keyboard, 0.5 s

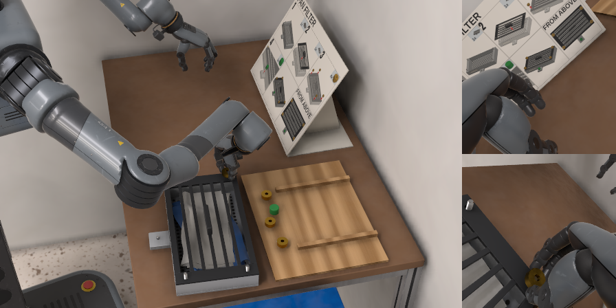R -20 1244 1352, 0 100 -1, -44 1 90, 15, tips 15 28 123, 25 62 124, 6 57 123, -13 40 61. L -110 1153 1694, -2 100 1, -99 -2 -11, 46, tips 17 -16 124, 26 -78 125, 6 -78 125, -15 -78 121. Base. Camera 1307, -1 66 75, 100 1 0

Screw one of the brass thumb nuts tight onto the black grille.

R> d1 w2 e56 x15 thumb 1 1 -1 ring 0 1 -2
